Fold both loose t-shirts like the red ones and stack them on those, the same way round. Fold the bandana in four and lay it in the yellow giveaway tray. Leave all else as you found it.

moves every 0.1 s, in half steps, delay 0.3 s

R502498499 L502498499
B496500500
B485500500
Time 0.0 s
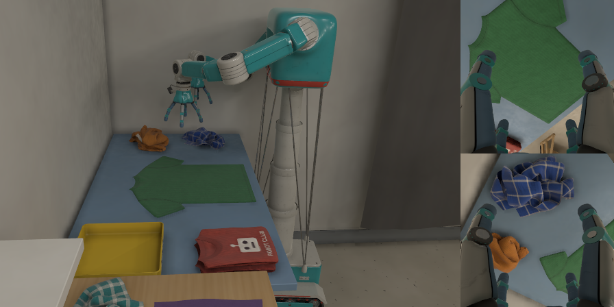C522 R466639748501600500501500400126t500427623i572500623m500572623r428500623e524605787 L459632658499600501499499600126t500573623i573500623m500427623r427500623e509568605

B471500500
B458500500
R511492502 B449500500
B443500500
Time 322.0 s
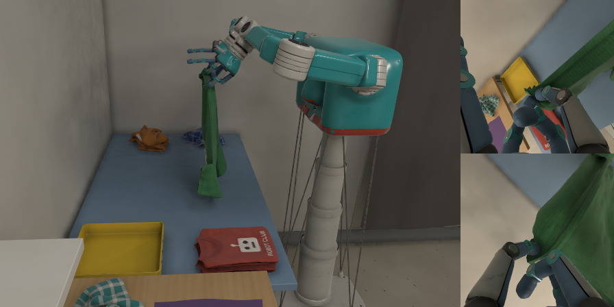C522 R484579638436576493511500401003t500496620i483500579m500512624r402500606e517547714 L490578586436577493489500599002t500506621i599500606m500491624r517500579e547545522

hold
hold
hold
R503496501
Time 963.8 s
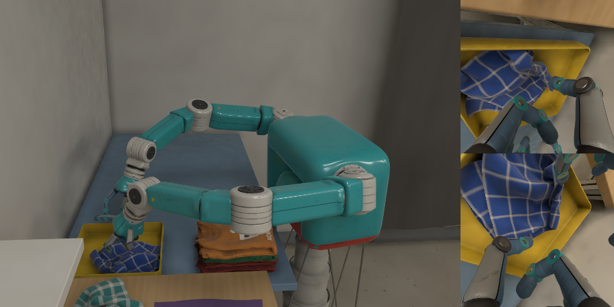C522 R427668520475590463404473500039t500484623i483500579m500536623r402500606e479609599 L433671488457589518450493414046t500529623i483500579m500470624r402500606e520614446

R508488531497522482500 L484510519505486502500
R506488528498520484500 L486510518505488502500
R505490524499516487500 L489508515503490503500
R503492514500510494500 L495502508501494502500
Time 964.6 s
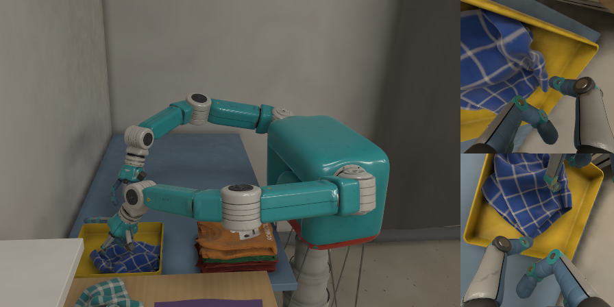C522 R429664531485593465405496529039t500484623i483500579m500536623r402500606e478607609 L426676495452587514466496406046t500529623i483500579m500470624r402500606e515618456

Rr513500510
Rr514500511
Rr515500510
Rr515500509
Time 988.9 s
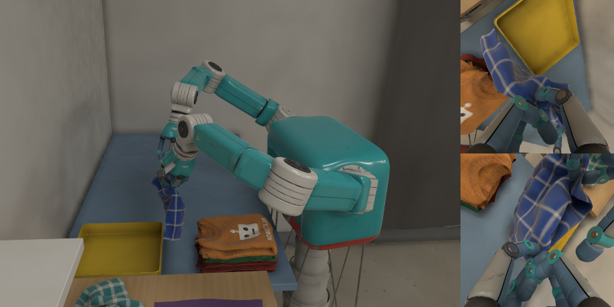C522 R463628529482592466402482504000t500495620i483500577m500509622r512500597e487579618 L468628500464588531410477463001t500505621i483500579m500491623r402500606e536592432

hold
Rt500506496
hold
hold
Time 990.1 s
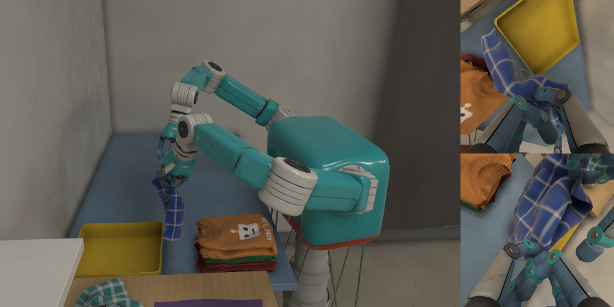C522 R463628529482592466402482504000t500496620i483500577m500509622r512500597e487579618 L468628500464588531410477463001t500505621i483500579m500491623r402500606e536592432

R505498502500502500500 L506500500507484506500
R505498502 L504500500507482506500
R505498502498502501500 L506502500509480507500
R505498502 L506502500512478508500
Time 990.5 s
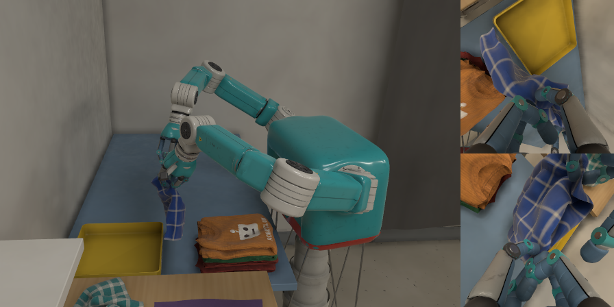C522 R463628529482592466402482504000t500496620i483500577m500509623r512500597e487579618 L468629500461586531413476457001t500505621i483500579m500491623r402500606e537592431

R505498502500502500500t500505497 L506504500514476509500
R505500502500502500500 L506504500514474509500
R507500502500502500500 L506504500515472511500
R507500502498502501500t500505498 L506504500517472511500e515498490
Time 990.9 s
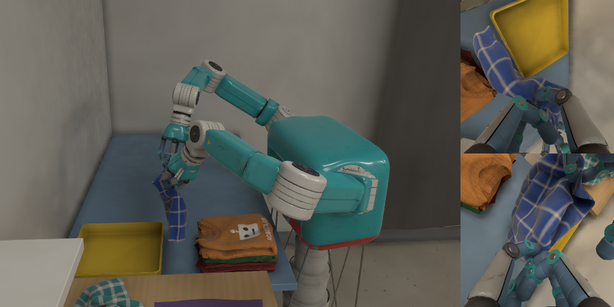C522 R464628529481592465402482506000t500496620i483500577m500509623r512500597e488579619 L469630500449581531424476440001t500505621i483500579m500491623r402500606e541592427

R507498502498504501500t500504498 L507504502519474510500
R505498502 L507502502520474512500
R505498502t500506496 L508504499521476511500
R507500502500502500500 L506504500521478509500
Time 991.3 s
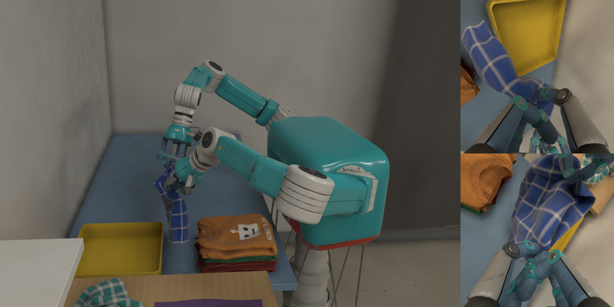C522 R465629529480592465402482508000t500496621i483500577m500509623r512500597e488579619 L469631500437572529440479423001t500505621i483500579m500491623r402500606e544592425

R507500502 L506504500521480509500
R505498502498502501500 L507502502519482510500
R505498502 L506502500518482508500
R505500502500502500500 L504502500516484509500
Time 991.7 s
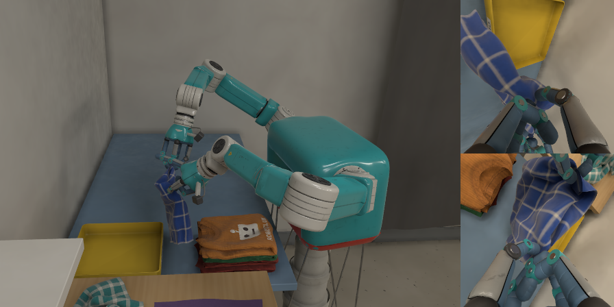C522 R466630530480592465402482509000t500496621i483500577m500509623r512500597e488578620 L470632499427563528455488411001t500505621i483500579m500491623r402500606e546596422

L504502500514488508500
R504498500 L504500500513492506500
L503498501
hold
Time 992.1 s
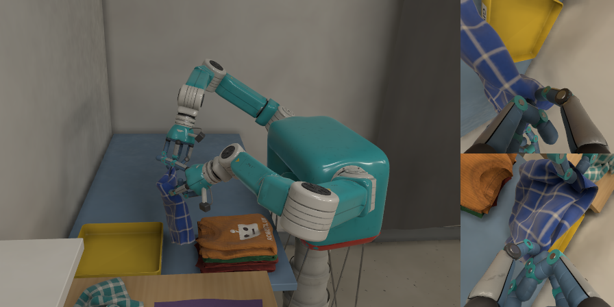C522 R466630530479591465402482511000t500496621i483500577m500509623r512500597e488578620 L471633499421555527466497406001t500505621i483500579m500491623r402500606e546600421

Rt500506496
hold
hold
Rt500505496
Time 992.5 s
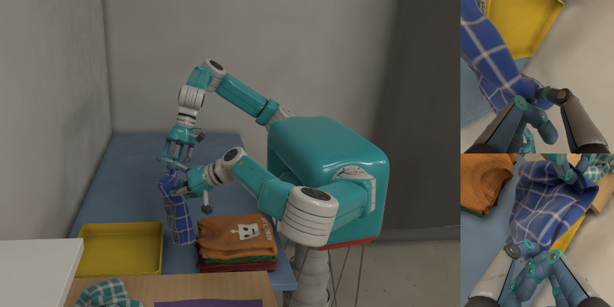C522 R466630530479591465402482511000t500496620i483500577m500509623r512500597e488578620 L471633499420553527468500405000t500505621i483500579m500491623r402500606e546601420

hold
Rt500505497
L503498501500498500500
hold
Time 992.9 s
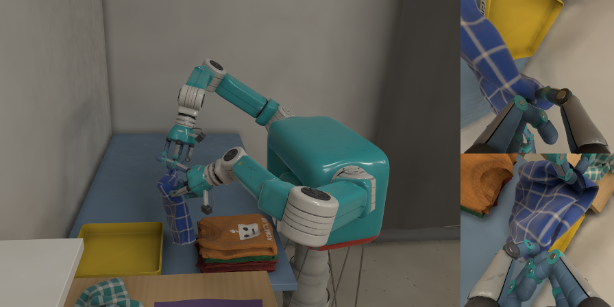C522 R466630530479591465402482511000t500496620i483500577m500509622r512500597e488578620 L471633499420553527468500405000t500505621i483500579m500491623r402500606e546601420

Rt500505498
Rt500504498
hold
Rt500506496
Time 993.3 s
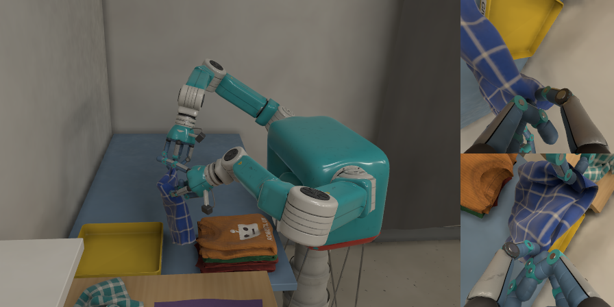C522 R466630530479591465402482511000t500496621i483500577m500509623r512500597e488578620 L471633499419553527469500405000t500505621i483500579m500491623r402500606e546601421

hold
R500500500 L501502497495504498500
R497506499500498500500 L499508496490508495500
R497510499 L499514496486508492500
R497510499502498499500 L499518496486510492500
R496512500502496499500 L499520496486512491500
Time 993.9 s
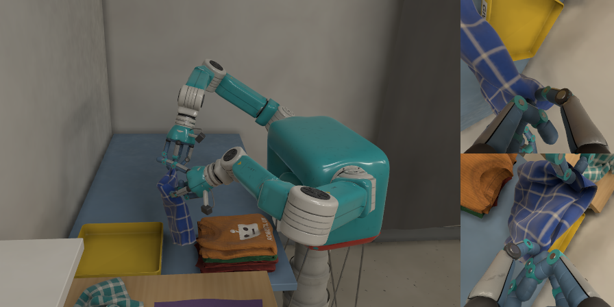C522 R466630530479591465402482511000t500496621i483500577m500509623r512500597e488578620 L471634499421555527467498406001t500505621i483500579m500491623r402500606e546601421

R495516498 L498520494486510491500
R493520498500498500500t500506496 L494522496486510492500
R494520500e496506495 L495526498488510492500
R494524500e497506497 L495530498488508492500
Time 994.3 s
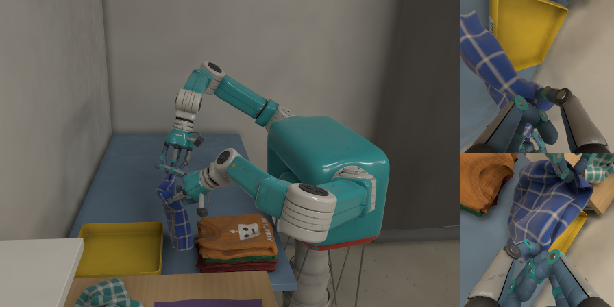C522 R465634529481592466402483508000t500496621i483500577m500509623r512500597e487581619 L470639498427563526458490410001t500505621i483500579m500491623r402500606e545600422

R494530500500500500500 L495532498489506494500
R492532501 L492530497492506495500
R490528502 L490526497493504494500
R487518499 L486518497496502495500
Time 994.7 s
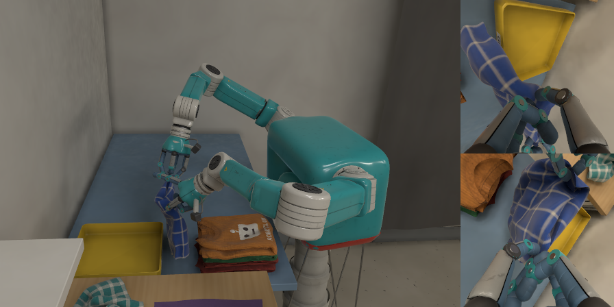C522 R463640529481592466402483507000t500496620i483500577m500509623r512500597e485583619 L469646497432569525452484414001t500505621i483500579m500491623r402500606e542601423

R480510497t500505497 L481510496496500495500e487496511
R472504494 L474504493496498495500
R466504494499500503500 L467502493497496497500
R460504492500500504500t500504498 L462502491499496496500
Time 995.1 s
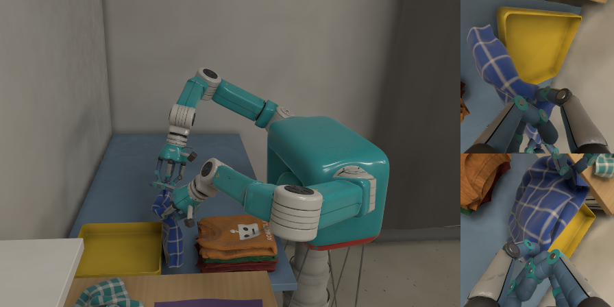C522 R460645529481592466402483508000t500496620i483500577m500509623r512500597e484586618 L466651497436573524450483415001t500505621i483500579m500491623r402500606e540602424

R458502491500502504500 L460502492499496496500
R458500491500502504500 L463502493497496497500
R461504494498500507500t500506496 L466504494
R466506494 L469506493497496499500
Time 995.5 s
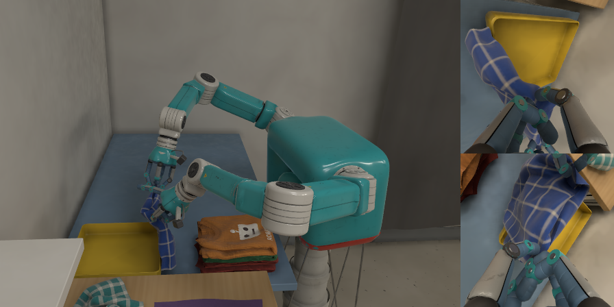C522 R452647527480592466402481508000t500496621i483500577m500509623r512500597e483589616 L458652495438575521451483414001t500505621i483500579m500491623r402500606e537602428

R467508493500502504500e499508486 L472508494
R470512495500502506500 L475510497497496499500
R473514496500502506500 L477512496497496499500
R475516497500500506500 L480512497
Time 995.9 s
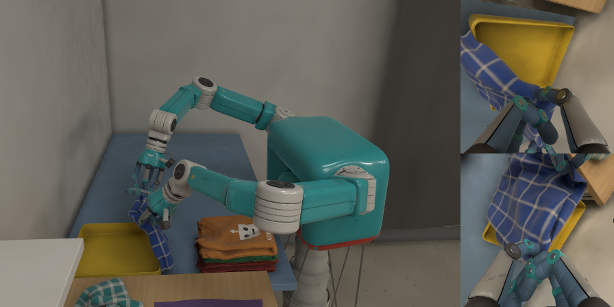C522 R442649526476591465403478509000t500496621i483500577m500509623r512500597e481593611 L449654493438577518453483413001t500505621i483500579m500491623r402500606e532603432

R477514496500500506500 L481514496500496500500
R480514497500502506500 L481514496500496500500
R481514496500502506500t500506496 L484512498500496500500
R484514498 L486510497497496499500
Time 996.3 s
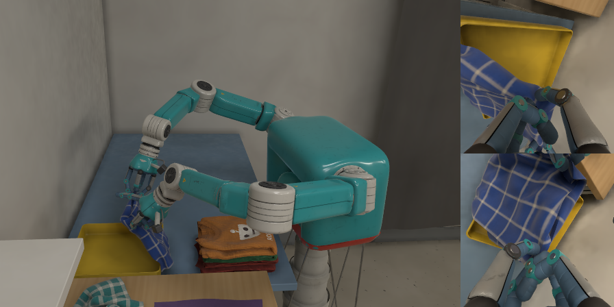C522 R436653525472590466404473509000t500496620i483500577m500509623r512500597e481596609 L444658492439577515455482412001t500505621i483500579m500491623r402500606e529606435

R486514497501500504500 L489512498497496499500
R487512499502500506500 L491510499
R489510498 L493510498500498500500
R494504500499502503500 L496504500
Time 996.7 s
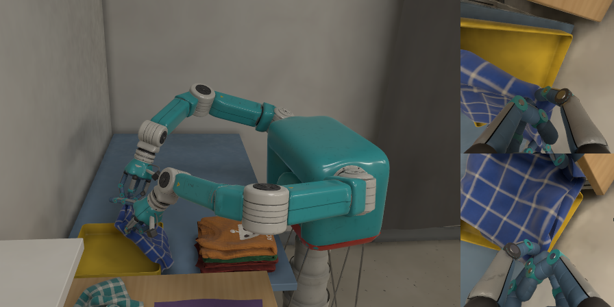C522 R432656524469589466405471510000t500496620i483500577m500509623r512500597e480598607 L441661492439578513457482411001t500505621i483500579m500491623r402500606e527607437

R498500501t500505497
hold
L502496499
hold
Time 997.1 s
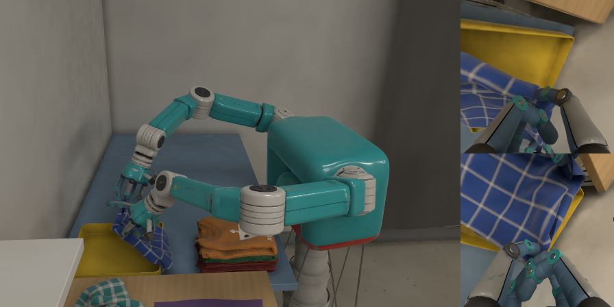C522 R430659524466588467406468510000t500496620i483500577m500509623r512500597e480600605 L439663492439578513458482411001t500505621i483500579m500491623r402500606e525609438

Rt500504498
hold
hold
Rt500506496
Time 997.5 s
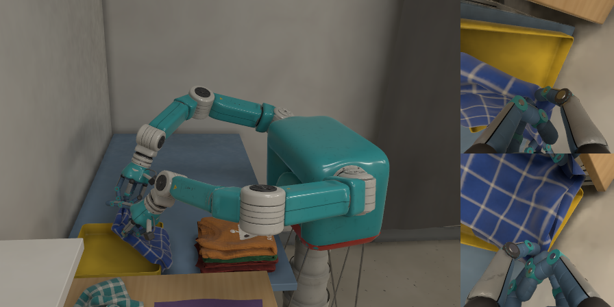C522 R430659524466588467406468510000t500496620i483500577m500509623r512500597e480600605 L439663492439578513458482411001t500505621i483500579m500491623r402500606e525609438

hold
Rt500505496
hold
Rt500506496
Rt500506495
hold
R500498500 L500498500
R496504500501500502500 L497502499500498500500
R492510497501500504500 L493508498
R488514496500500506500 L490512495499498498500
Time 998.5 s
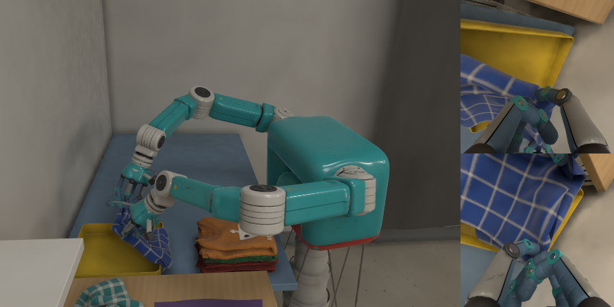C522 R430659524466588467406468510000t500495620i483500577m500509622r512500597e480600605 L439663492439578513458482411001t500505621i483500579m500491623r402500606e525609438

R485514495500502506500 L488512496499498498500
R483516496500502506500t500506497 L486514497498496501500
R481520495501502508500 L483516496498496501500
R478524493501502508500 L481518496499496498500
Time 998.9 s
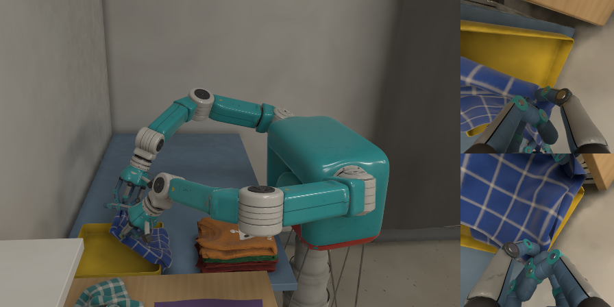C522 R427662523464587467407465510000t500496619i483500577m500509622r512500597e480602603 L437665491439579512460482410001t500505621i483500579m500491623r402500606e524611440

R478524493499502509500e501516480 L481518495499494498500e488510520
R476524494499500509500t500505497e501516480 L481520495498494501500e486508520
R476524494501500508500t500505498 L479518495498494501500
R476526494501502508500t500504498 L479520495497494499500
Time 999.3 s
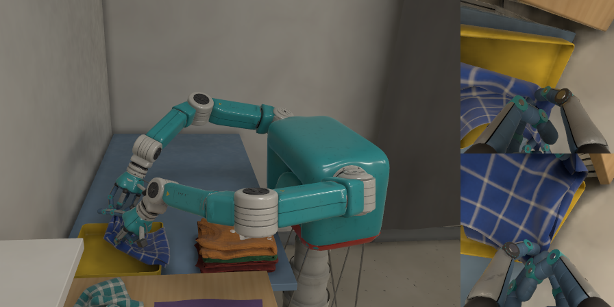C522 R423666522459586469409461511000t500496620i483500577m500509623r512500597e479605601 L434669490439579509462482409001t500505621i483500579m500491623r402500606e522613442

R476528494501502508500 L479522495497494499500
R476528492501502508500 L479522495496494500500
R476526494501502508500t500506496 L481520495496494500500
R477526496501502508500 L481520495496492500500
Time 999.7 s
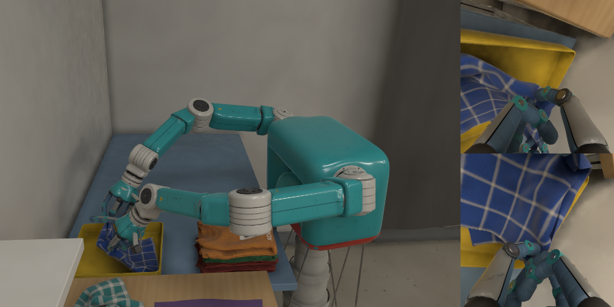C522 R417673520453583469412455512000t500496620i483500577m500509623r512500597e480611595 L428675489440580505466481408001t500505621i483500579m500491623r402500606e519617448

R481526496501502508500 L481518496497492499500
R484526498501502508500 L481516496497494499500
R486522497501502508500t500506496 L483514496497494499500
R488522496503502507500 L487512499
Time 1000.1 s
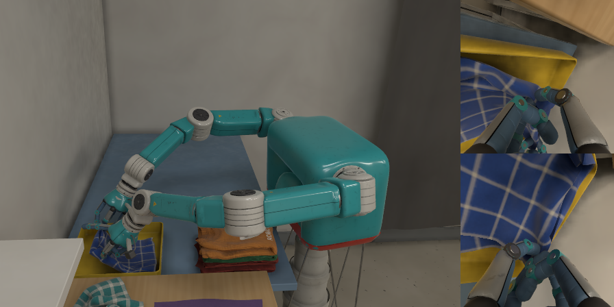C522 R412679519449581470414450513000t500496620i483500577m500509623r512500597e481616591 L424679488440580500470478407001t500505621i483500579m500491623r402500606e517620452

R489518498503502507500 L489512500498496501500
R493516498503502507500 L489510498498496501500
R496512500 L491506499
L497500499500498500500
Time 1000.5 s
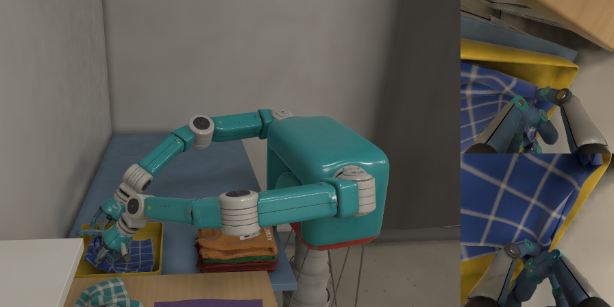C522 R408685518443578473418445513000t500496620i483500577m500509623r512500597e483623586 L419684487441581497474477406001t500505621i483500579m500491623r402500606e514624459

hold
hold
hold
Rt500505497
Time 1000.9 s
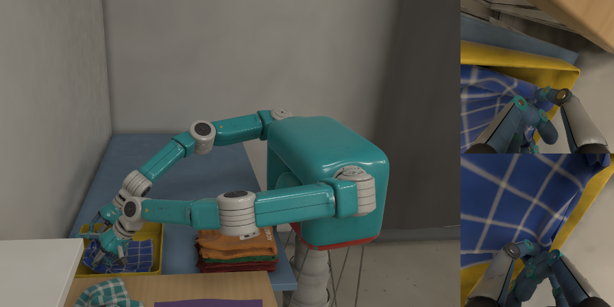C522 R407688518441577474419442513000t500496620i483500577m500509623r512500597e483625585 L418686486441581495476477406001t500505621i483500579m500491623r402500606e514625461

hold
L500494500
hold
Rt500504498
hold
Rt500503499
Rt500504498
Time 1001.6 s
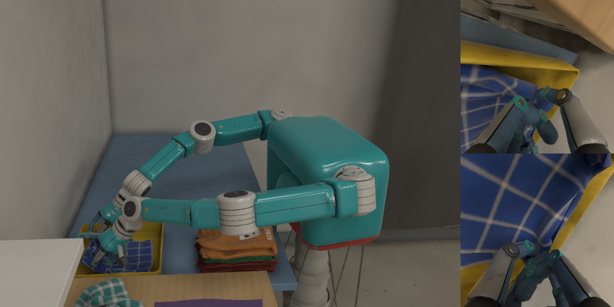C522 R407687518441577474419442513000t500496620i483500577m500510623r512500597e483625585 L418685486441581495476477406001t500505621i483500579m500491623r402500606e514625461

R501500502t500505496
R498506501
R497510499
R497510499t500506496
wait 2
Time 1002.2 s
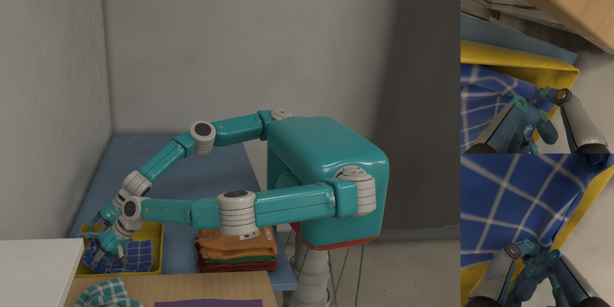C522 R406689518441577474419442513000t500496620i483500577m500509623r512500597e484627584 L418685486441581495476477406001t500505621i483500579m500491623r402500606e514625461

R503496501
hold
Rt500499499m500500499
Rt500493501m500507500
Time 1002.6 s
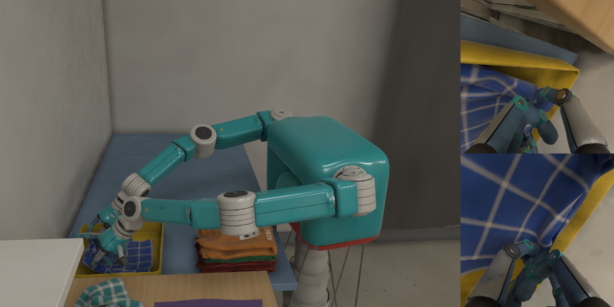C522 R406690518441577474419443513000t500496620i483500577m500509623r512500597e484628583 L418685486441581495476477406001t500505621i483500579m500491623r402500606e514625461

Rt500494500
Rt500497499m500507500
Rt500501498m500507500r506500489
Rt500502498m500508500
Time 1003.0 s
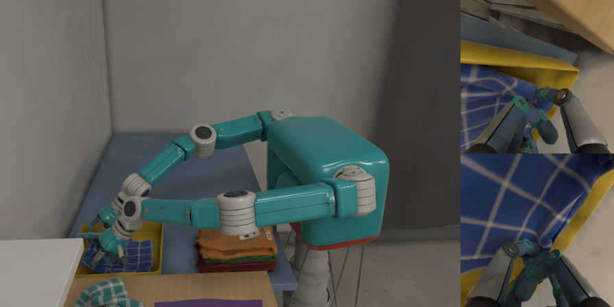C522 R406690518441577474419442513003t500494620i483500577m500511622r512500597e484628583 L418685486441581495476477406001t500505621i483500579m500491623r402500606e514625461

Rm500509501
Rm500510501
Rm500510501
Rm500510500
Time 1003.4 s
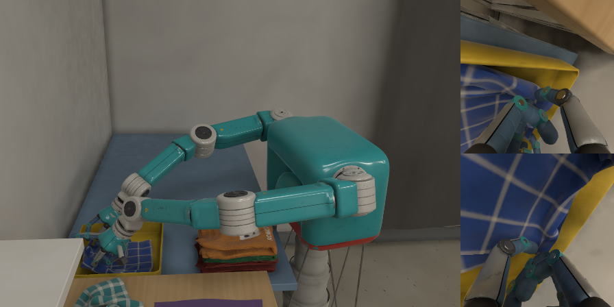C522 R406690518441577474419442513015t500492618i483500576m500521622r512500597e484628583 L418685486441581495476477406000t500505621i483500579m500491623r402500606e514625461

Rt500499501m500507500
hold
Rt500499501
Rt500499501
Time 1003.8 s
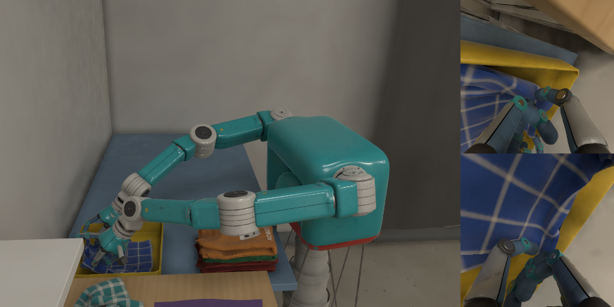C522 R406690518441577474419442513026t500493618i483500576m500532623r512500597e484628583 L418685486441581495476477406000t500505621i483500579m500491623r402500606e514625461

Rt500499501
R503484501498498501500t500499501
R504468505494496500500t500499501
R507454506491494499500
R511452506492492497500e484458536
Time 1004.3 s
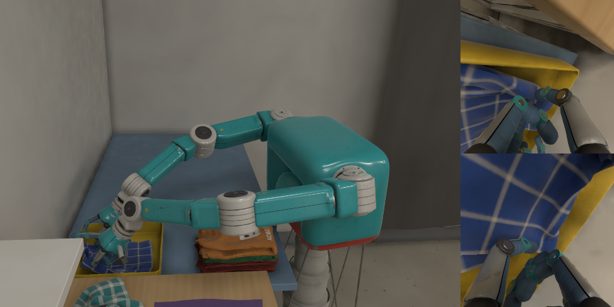C522 R406689518441576473419442513030t500491619i483500576m500534623r512500597e484627584 L418685486441581495476477406000t500505621i483500579m500491623r402500606e514625461

R512456504492490497500e488464535
R515464505492490495500e489476539
R517468504490488491500e490482536
R520470503489488489500
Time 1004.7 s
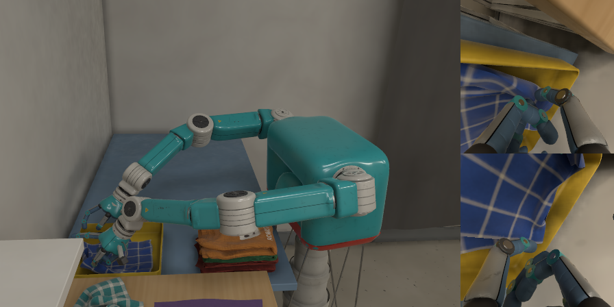C522 R407681519444576467418444512031t500490620i483500576m500534623r512500597e481620590 L418685486441581495476477406000t500505621i483500579m500491623r402500606e514625461

R524470501489488489500
R527470502490486487500
R530472501491486482500
R533476498492486479500
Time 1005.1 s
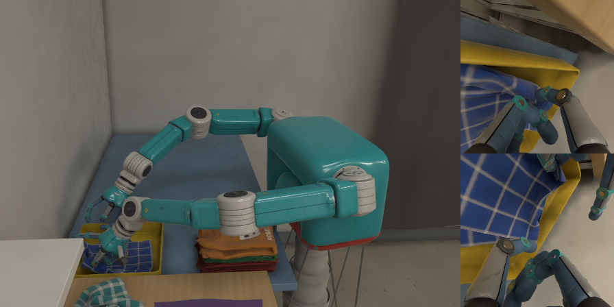C522 R411675519452576456414450509031t500490620i483500576m500534623r512500597e479616598 L418685486441581495476477406000t500505621i483500579m500491623r402500606e514625461

R535478495493484477500
R535482495493484477500
R535484495493484477500
R536486494494486474500
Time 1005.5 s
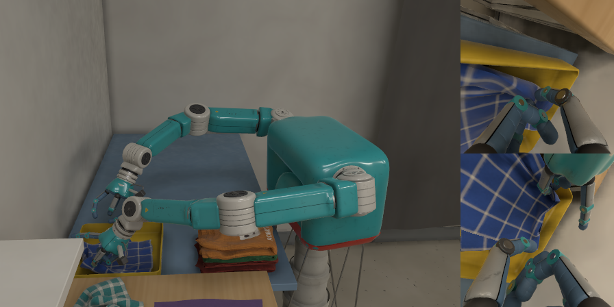C522 R419669518470579446406465501031t500490620i483500576m500534623r512500597e477616605 L418685486441581495476477406000t500505621i483500579m500491623r402500606e514625461

R536490493495486476500
R533492491496488478500
R529496491496490480500
R525498492498492484500
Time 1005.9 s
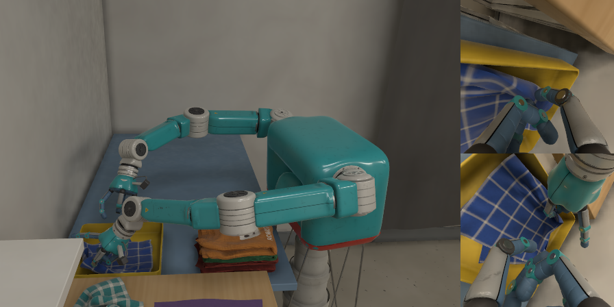C522 R426667517489580441402481493031t500490620i483500576m500534623r512500597e477618605 L418685486441581495476477406000t500505621i483500579m500491623r402500606e514625461

R516496496498494490500
R508496499
hold
hold
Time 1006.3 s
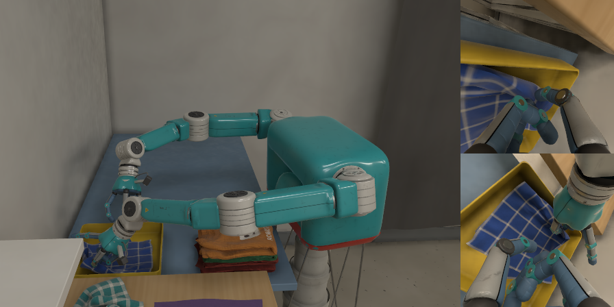C522 R432667515504579438401494486031t500490620i483500576m500534623r512500597e478621602 L418685486441581495476477406000t500505621i483500579m500491623r402500606e514625461

Rt500498500m500495500r502500501
Rt500490500m500491500r495500508
Rt500491500m500491500r490500511
Rm500492500r489500510
Rr489500510
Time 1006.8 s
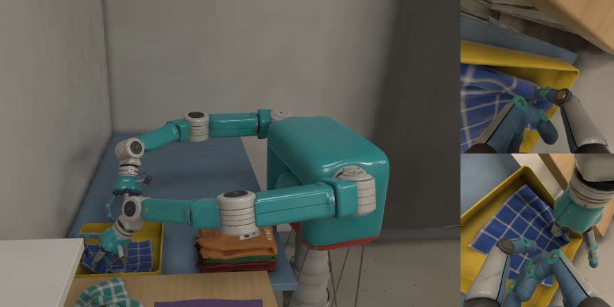C522 R432667515505579438401494485030t500490620i483500576m500534623r512500598e478621602 L418685486441581495476477406000t500505621i483500579m500491623r402500606e514625461

Rr488500509
Rm500499500r487500508
Rt500499501r486500508
Rr486500507
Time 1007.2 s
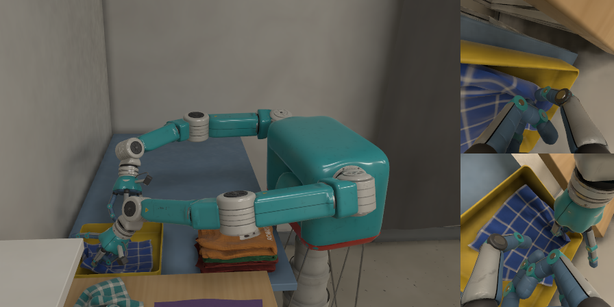C522 R432667515505579438401494485030t500481620i483500579m500524623r501500610e478621602 L418685486441581495476477406000t500505621i483500579m500491623r402500606e514625461

Rt500498502r485500506
Rt500497502r485500505
Rt500497502r484500504
Rr484500503
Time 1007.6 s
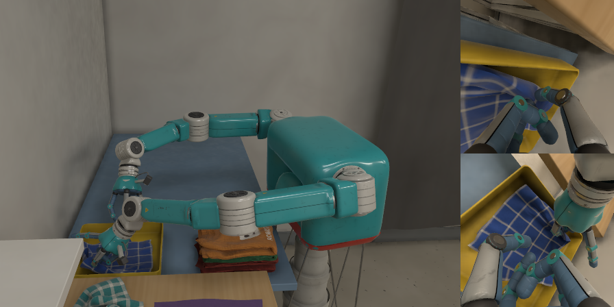C522 R432667515505579438401494485030t500480621i483500579m500523623r484500621e478621602 L418685486441581495476477406000t500505621i483500579m500491623r402500606e514625461

Rr484500502
Rr483500501
Rr483500500
Rr483500499
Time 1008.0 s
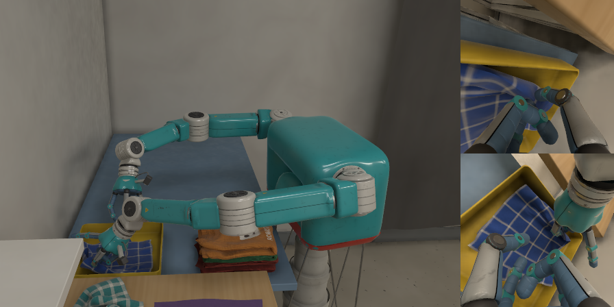C522 R432667515505579438401494485033t500477623i483500579m500523623r465500626e478621602 L418685486441581495476477406000t500505621i483500579m500491623r402500606e514625461

Rr483500497
R502500499r483500496
R499506498r484500495
R499510496r484500494
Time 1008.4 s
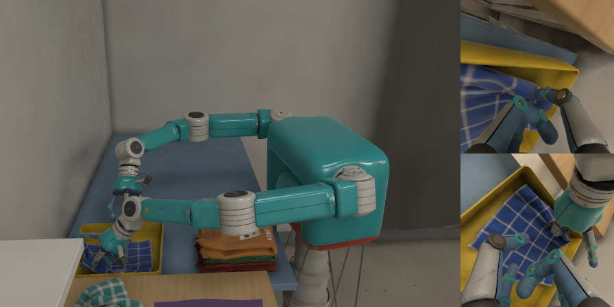C522 R432667515505579438401494485033t500477623i483500579m500523623r445500626e478621602 L418685486441581495476477406000t500505621i483500579m500491623r402500606e514625461

R498512494r484500493
R498514494r485500492
R498516494r485500491
R498516494r488500492
